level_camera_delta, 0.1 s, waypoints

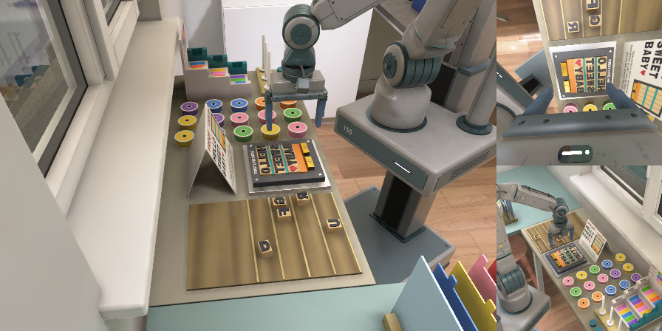R 96 494 723, 0 100 0, -100 0 -10, 104. Base. Camera 633, -1 65 76, 100 2 0

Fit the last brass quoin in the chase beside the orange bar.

done
